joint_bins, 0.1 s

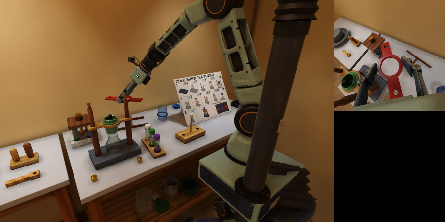R joints -29 17 -18 107 53 31 107, 592 223 976, 46 44 -77, 70 -71 1, 81. Torso joints 246. Base. Camera -260 537 1278, 76 -51 -40, -56 -83 -1

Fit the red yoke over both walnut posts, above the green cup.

129 125 130 124 124 141 123 125 128 128 128 128
